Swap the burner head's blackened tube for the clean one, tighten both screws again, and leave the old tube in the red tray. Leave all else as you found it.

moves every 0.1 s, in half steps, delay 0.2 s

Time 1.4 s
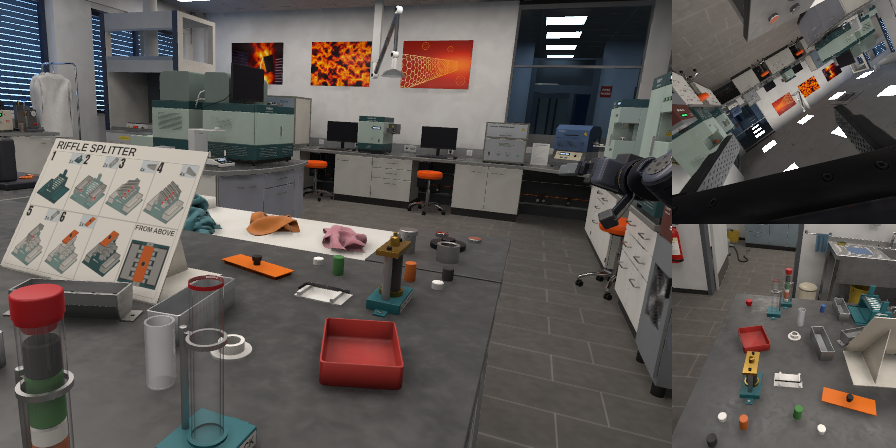C512 R629521487497513599404474500110e675442429

hold
B503502498
B510505493
R498500499 B520511486
B530516480
B539520474
B545523469
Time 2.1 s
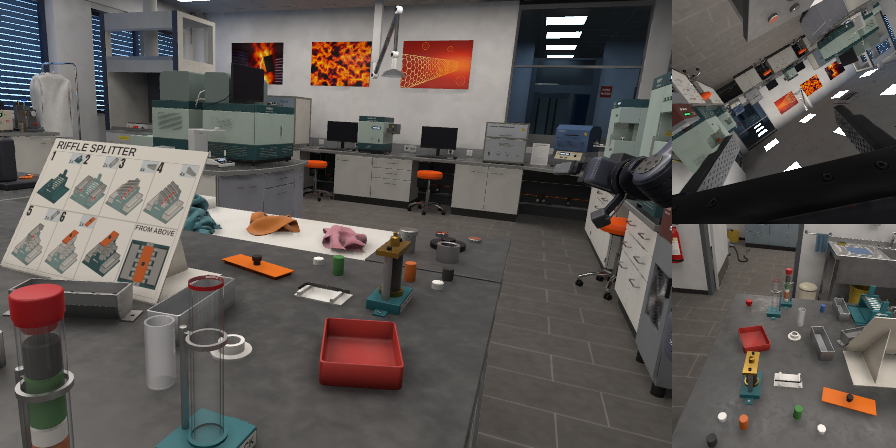C512 R625520487500513599404473503110e671442428

B551527465
B556529462
B559530460
B560530459
B558530460
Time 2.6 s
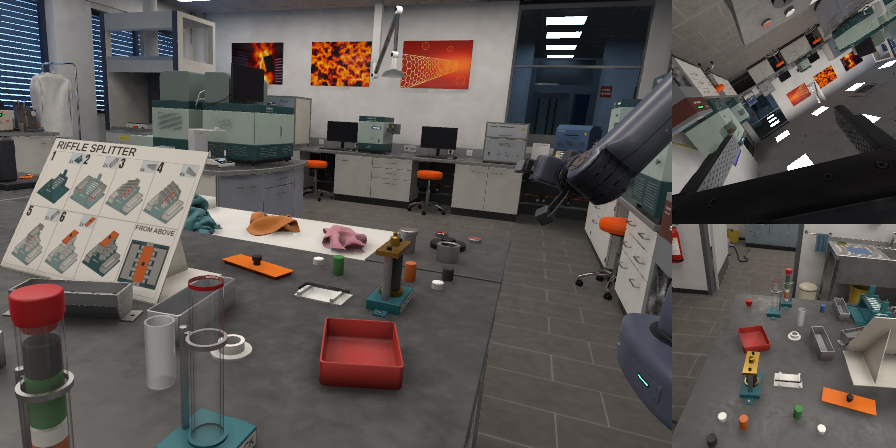C512 R601520486514513598405474517110e637442420

B555528462
B550526466
B544523470
B537519475
B528515480
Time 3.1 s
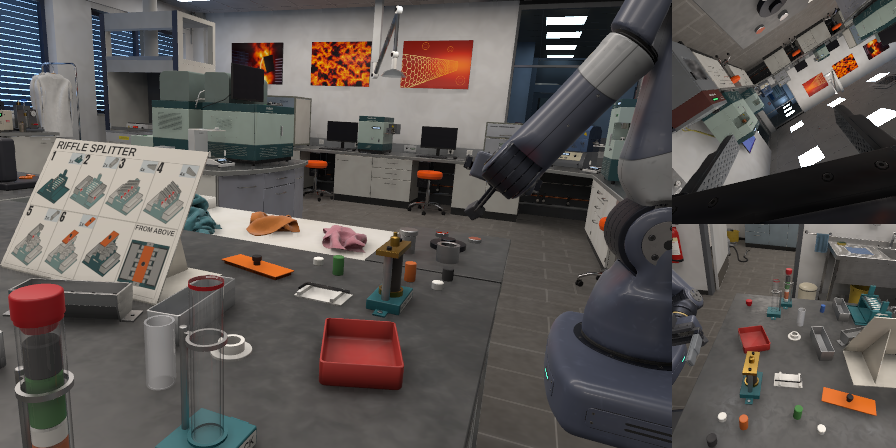C512 R581521488526513596408474528110e612442419

B518510487
B508505494
hold
hold
hold
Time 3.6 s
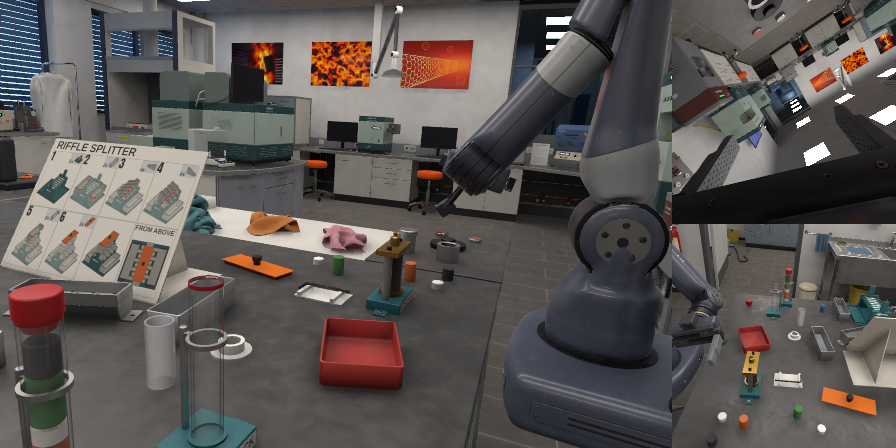C512 R573521490531513594409474533110e597442419

hold
hold
R502508501e500508500
R502522501e500524500
R500538500e498536501
R500548500e491542504
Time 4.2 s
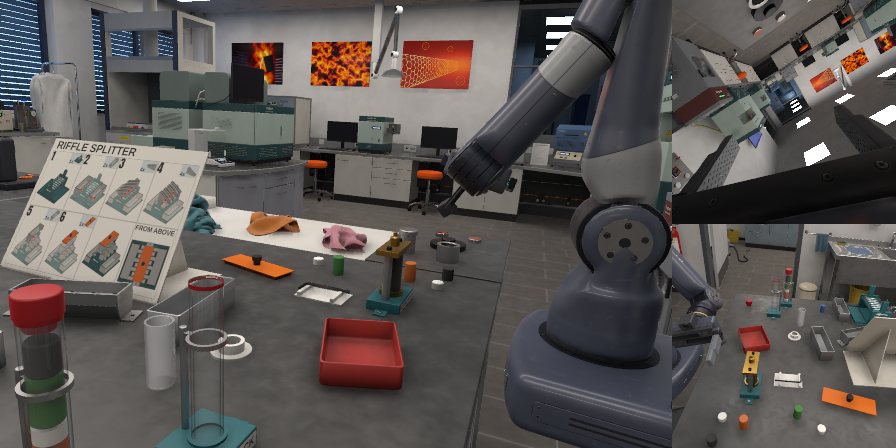C512 R573521489531513594409474533110e597442419

R499548502e491542504
R499540502e500540500
R502526501e516536494
hold
hold
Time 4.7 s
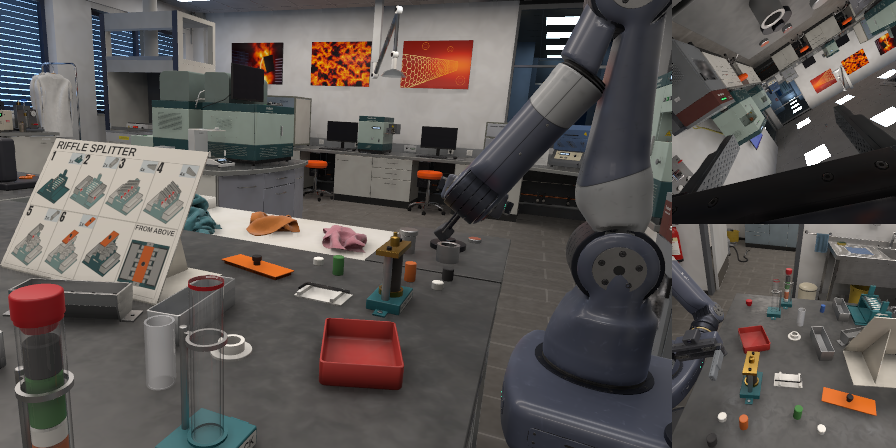C512 R573533490531512594409474533110e595453420

hold
hold
hold
R493494504500504506470
R481488507502510515500
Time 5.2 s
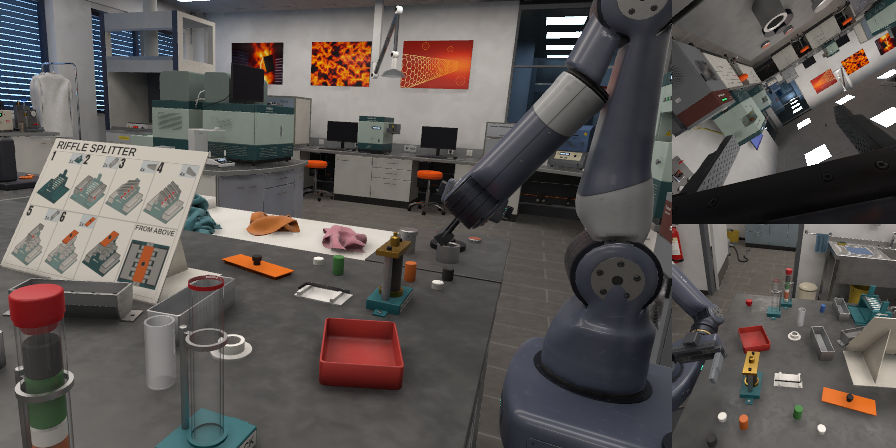C512 R573534489531513594409474533110e597455419

R470480512501518525500
R458474515501524534500
R444468515500530544500
R432468514498536551500
R420474511492540556500
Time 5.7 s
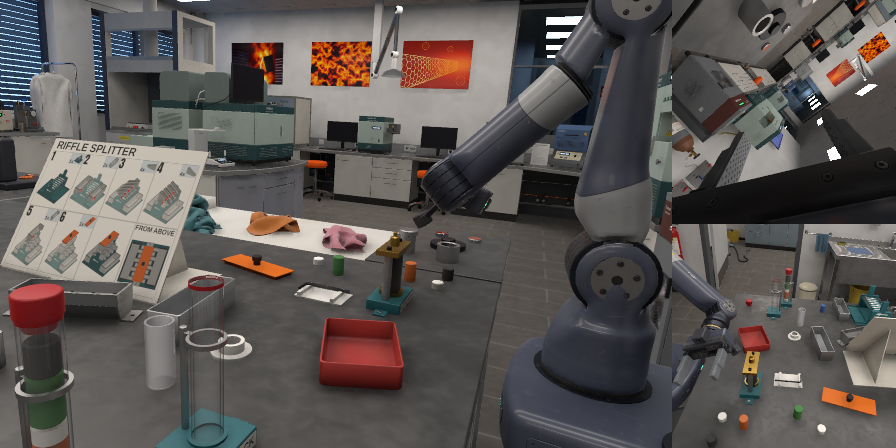C512 R566529492542520589423455546080e594455420

R409482505488542559500
R397496498482542555500
R391510490477540552500
R385526482472538546500
R386538478468536541500
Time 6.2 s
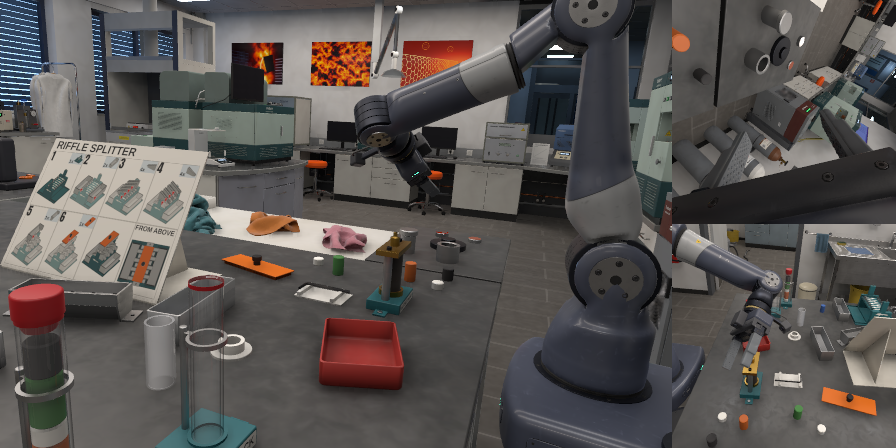C512 R544525493553550568471435570080e583457425

R391552473464532531500
R397564469462528525500
R406574463462524518500
R415582462463522512500
R427590458462520508500
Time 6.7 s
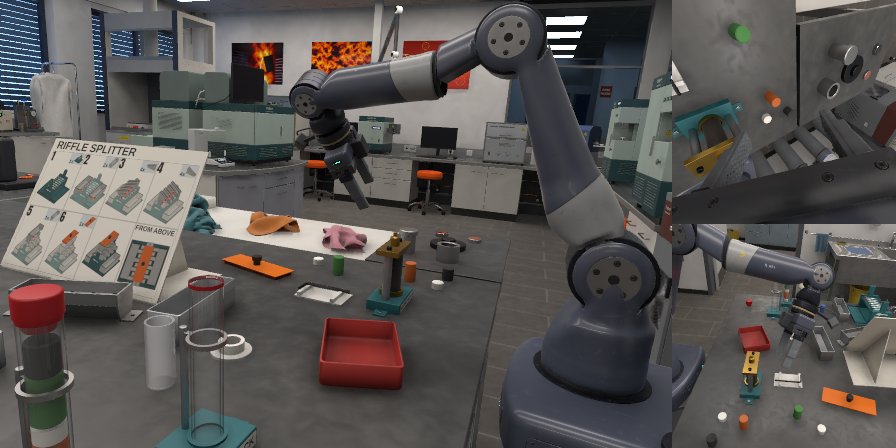C512 R514536486548582530516458589080e561468435

R437592459462518504500
R453582462466516501500
R469568468473512499500
R482550476480508498500
R490534485486506498500
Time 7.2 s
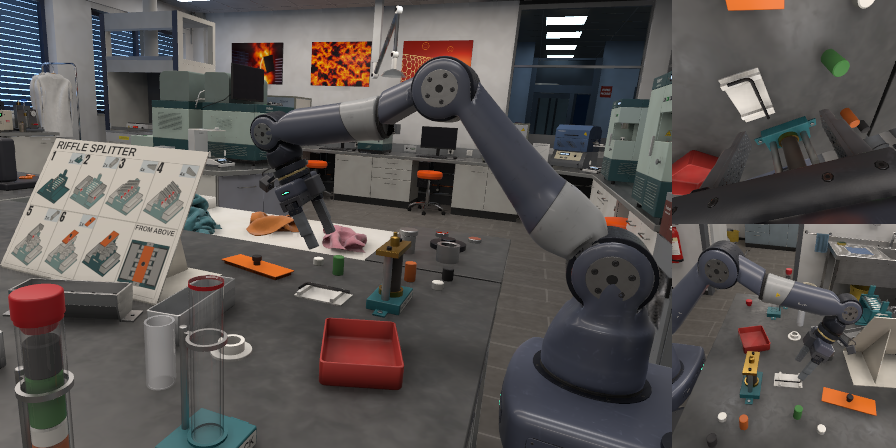C512 R493561474545588489536493593080e540488447

R496516493
hold
hold
hold
R502500501
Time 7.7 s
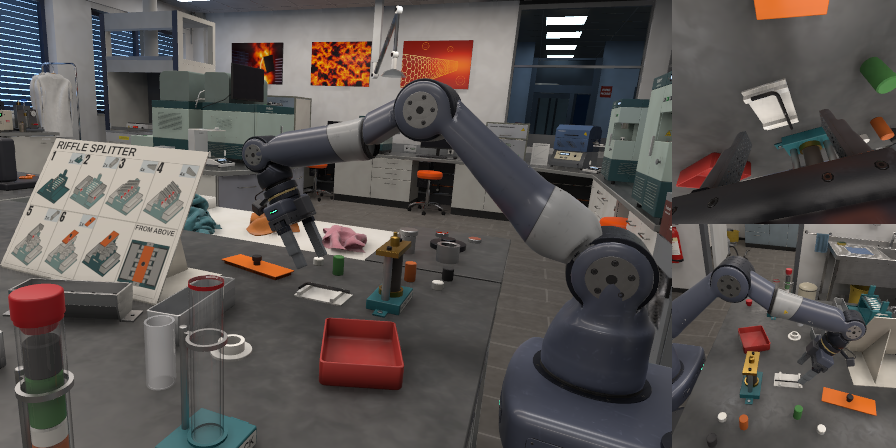C512 R491567471546587480539500592080e538492448

hold
R504500499
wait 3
R511510497497500495460
R519522493497500489460
R521532491496500486460
R521532491495500488460
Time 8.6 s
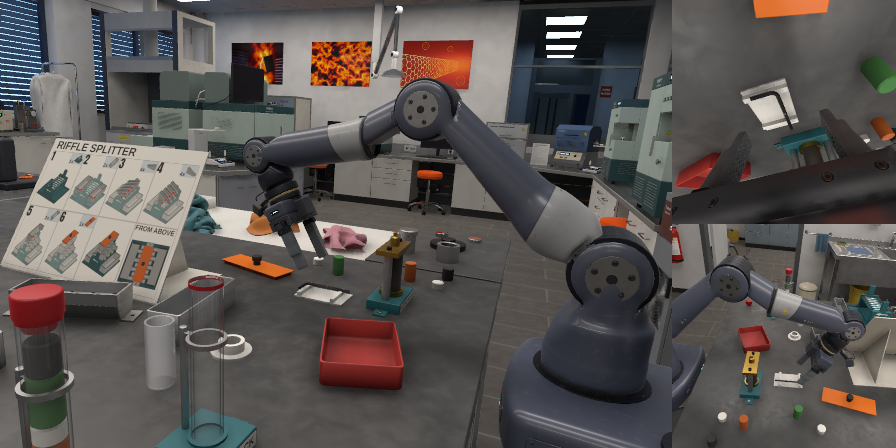C512 R492568471547586480539500592080e538492448

R518530495494500490460
R511526497496500491466
R507524498498500493500
R504522499497500495500
R502512499
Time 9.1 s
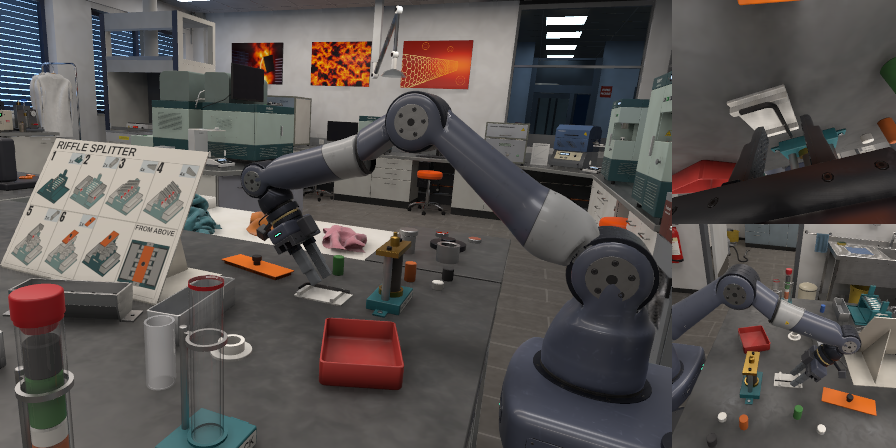C512 R496576469556579477539500592035e534497450

hold
hold
R502498501500500500482
hold
hold
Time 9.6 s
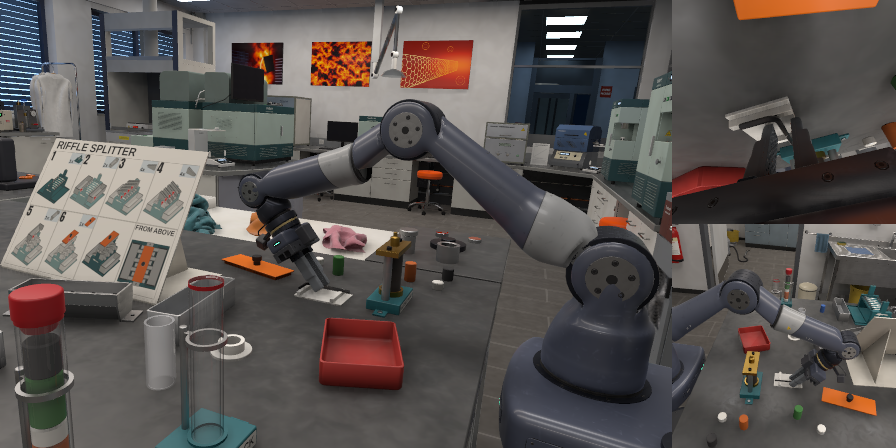C512 R497580469558578476539500592019e533500450

hold
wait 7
R502496501
hold
hold
hold
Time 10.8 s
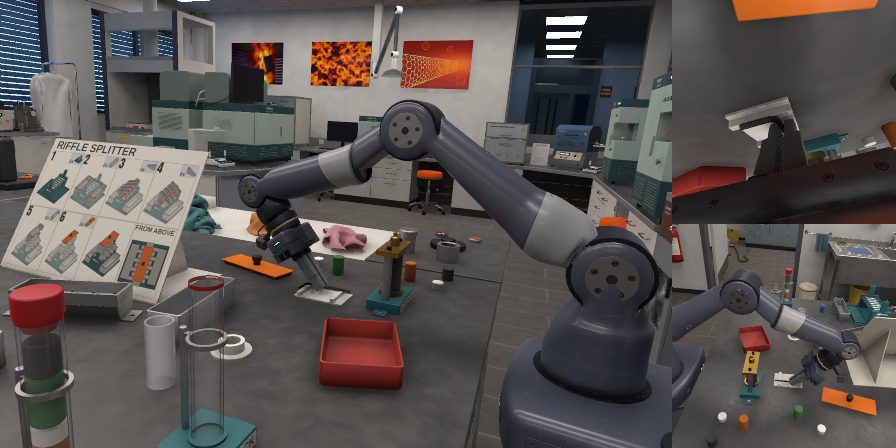C512 R497579469558577476539500592005e533500451

R502486499502500507500
R500470500505500512500
R498448499510502522500
R498436499514504531500
R501426496519508543500
R502426494524514548500
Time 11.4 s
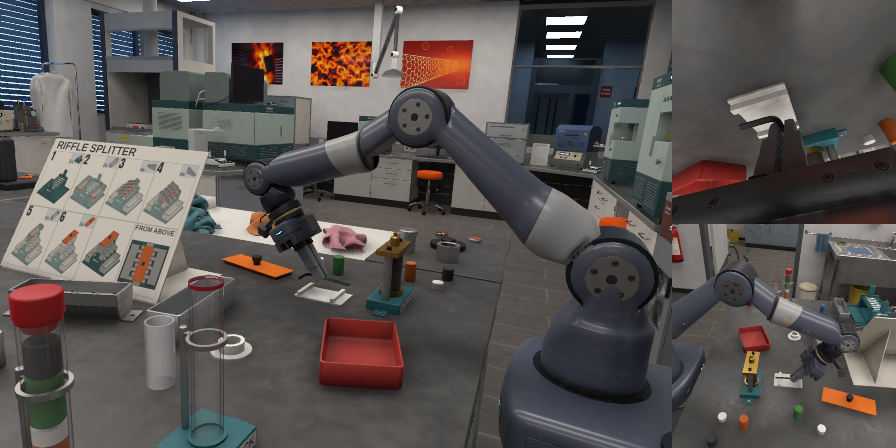C512 R496573469551583478539500592005e538492448

R503430490527518551500
R507440490529518552500
R516444486530520550500
R526446482532520549500
R538446475534520547500
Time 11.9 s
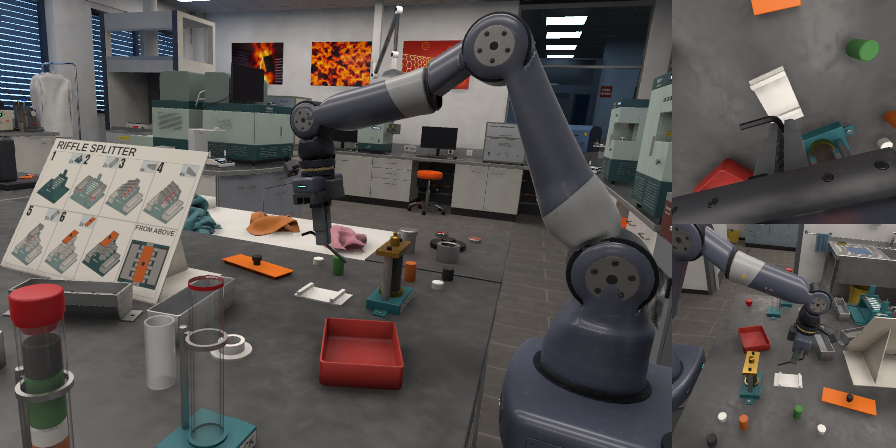C512 R496555467508600496551499586005e563467436

R552444469535520545500
R568442465536522543500
R577444462537520539500
R579448462538518536500
R576456465533518530500
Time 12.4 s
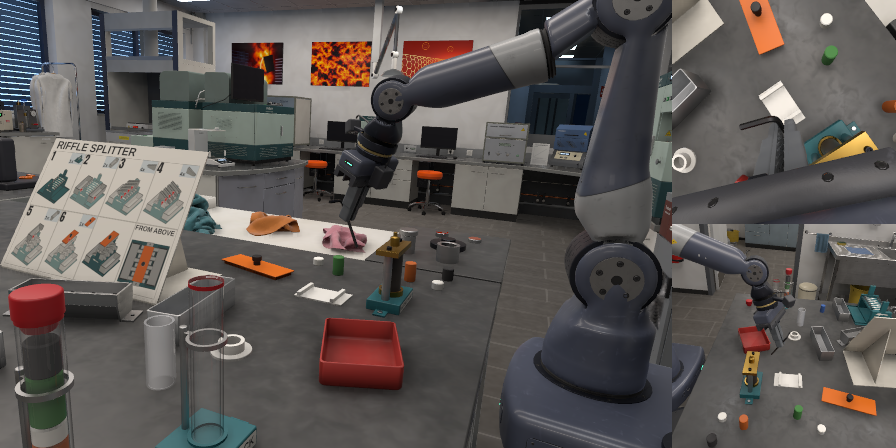C512 R508540461468590529567500574005e601455418

R564470470528516525500
R550484479522512519500
R528500489513508512500
R513510497507504506500
R504510499
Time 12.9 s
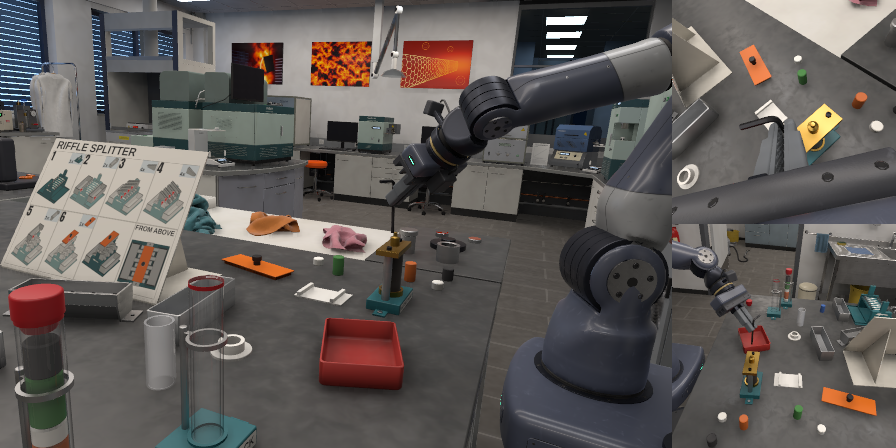C512 R527531451453567558577499564005e632459415

hold
hold
R499500502
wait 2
R498502501
hold
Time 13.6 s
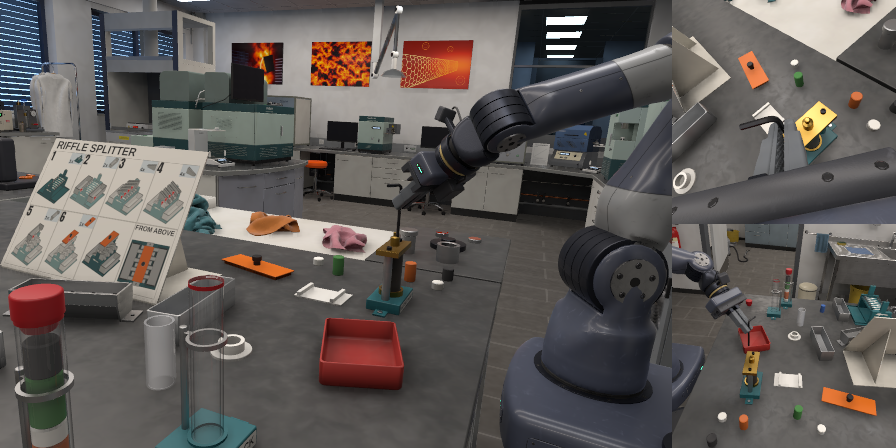C512 R528532451452564561578500562005e633459417

hold
R499500502
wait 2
R496506507501502502500
R493512510
R490516512
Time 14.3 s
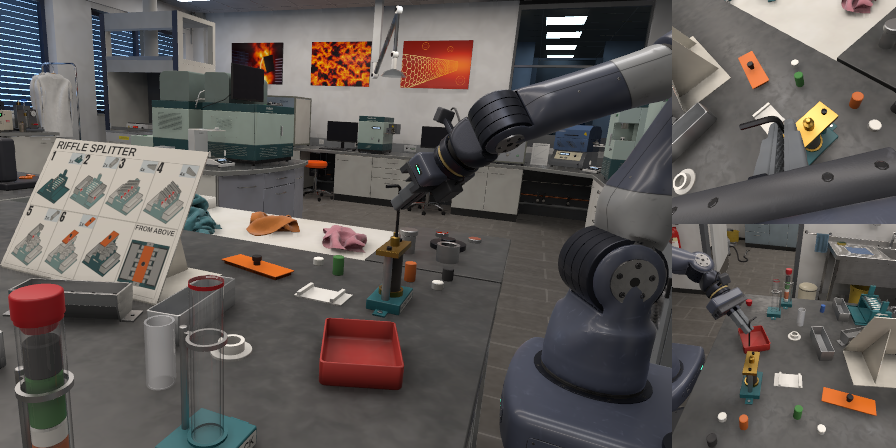C512 R528533451452563561578500562005e632459416

R491512510
R494508507
hold
hold
hold
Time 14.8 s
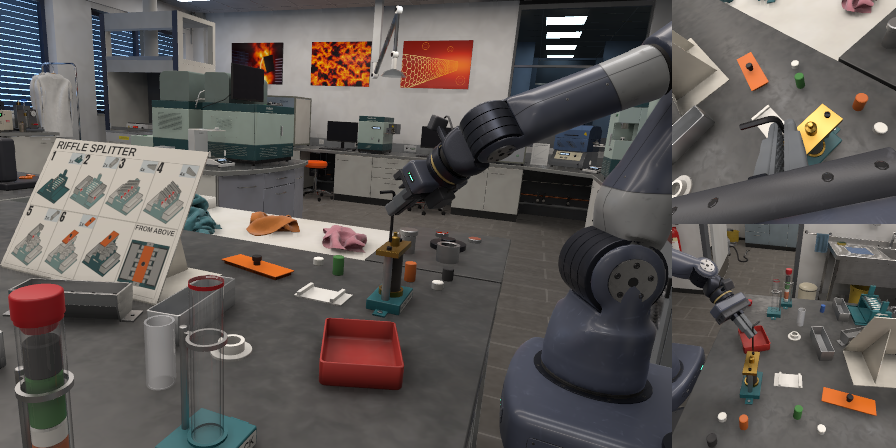C512 R526536453452563561579500561005e628458416

hold
R502504501
R502510501498502499500
R499512502
R499510502
R500508500
R500506500
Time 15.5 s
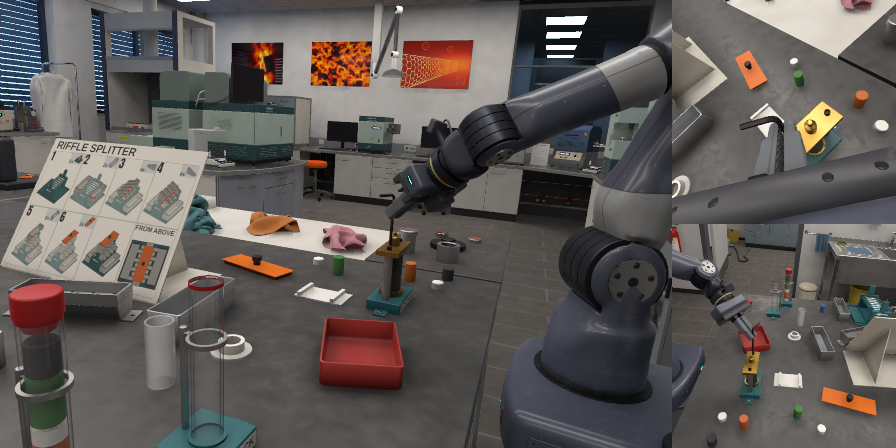C512 R526537453453563561579500561005e626457416

hold
hold
R500500500500484500500
R500500500500468500500
R502502501498464499500
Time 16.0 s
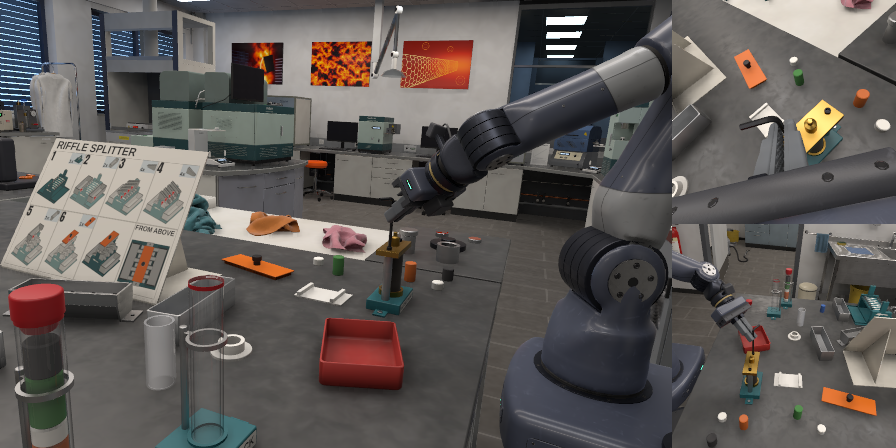C512 R526539453453563562579500561005e625457416

R502502499499464498500
R502502499501468498500
R502502501500472500500
R502504501501478498500
R502502501501482498500
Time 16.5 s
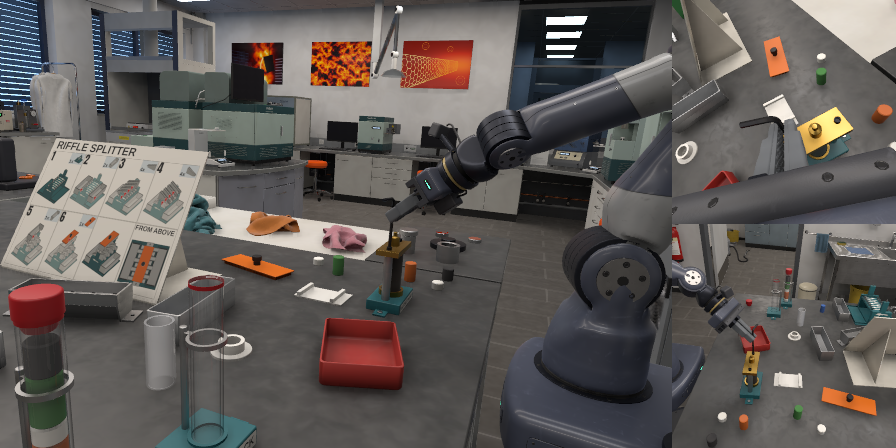C512 R526539453436563544557501582005e634460408

R502502501501486498500
R501502502500488500500
R501502502501488498500
R501502502501486498500
R501502502501484498500
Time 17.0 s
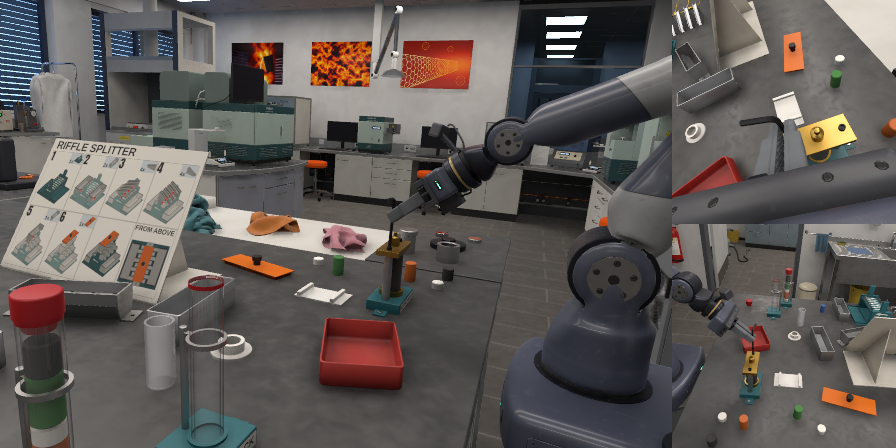C512 R526539453429563533543501590005e634461402

R501504502501480498500
R501504502501474498500
R501504502501470498500
R499504502501466498500
R499502502501462498500
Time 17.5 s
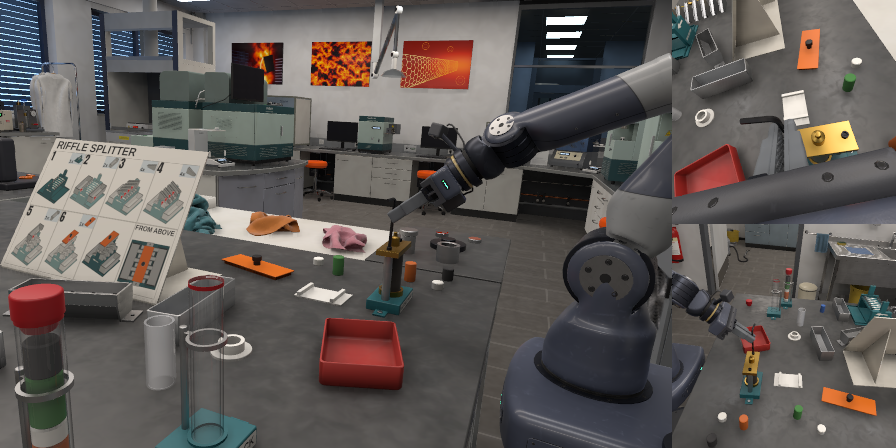C512 R526538453425563520527501596005e629460398

R499502502501462498500
R499502502501464498500
R501502502500478500500
hold
hold
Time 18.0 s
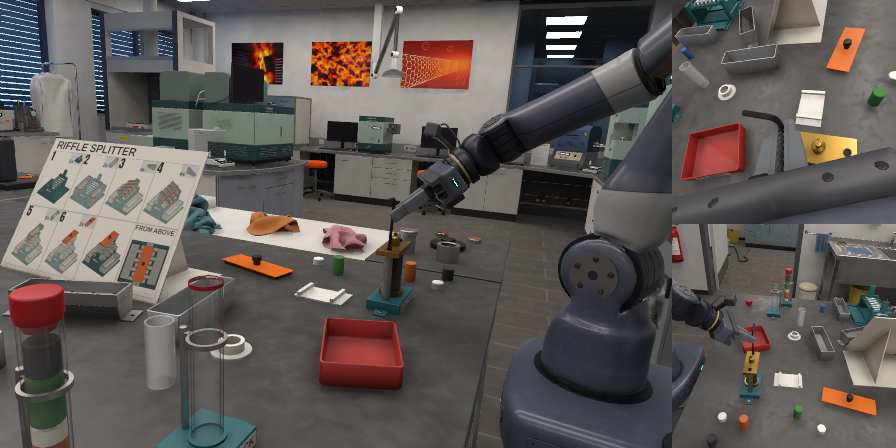C512 R526538453422563493492501600005e615457402

R500488500
R499474504502504499500
R497468512502516499500
R493472519501530498500
R490480528500546500500
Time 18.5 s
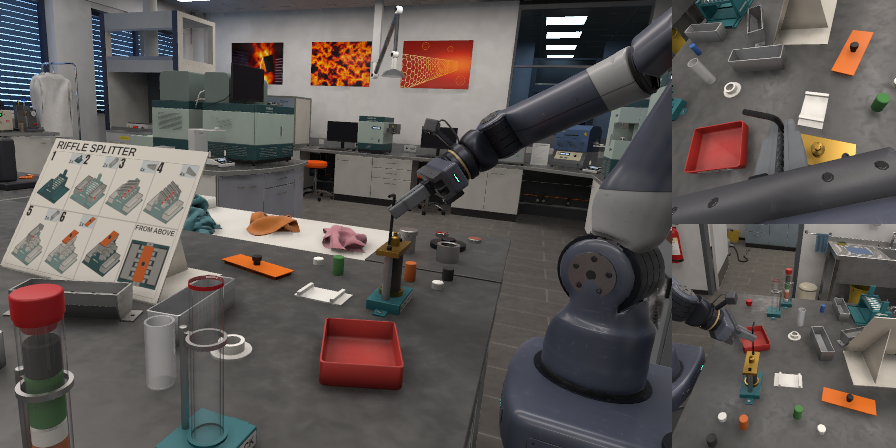C512 R526536454422563494492500600005e617457400

R490488535500554500500
R494494529500548500500
R495496524499540502500
R496498520499536502500
R499498518500532500500
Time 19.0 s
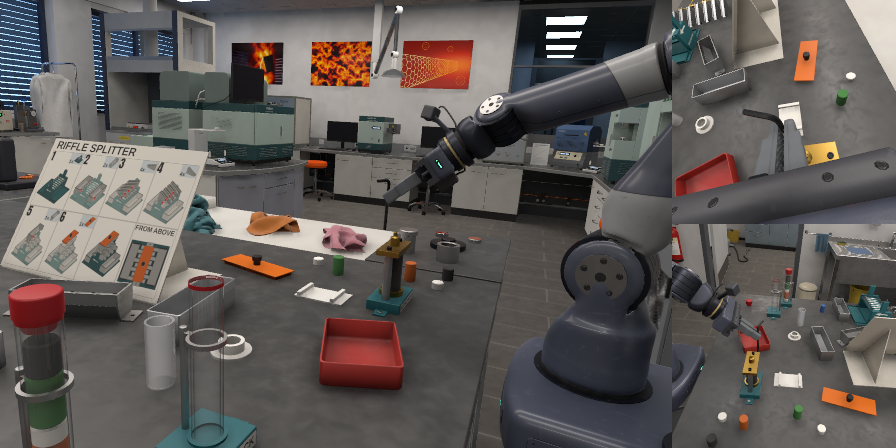C512 R523531461427563526533500594005e627459399

R499498516500530500500
R502500515498530499500
R506500514498532499500
R508498515500536500500
R512498518500544500500
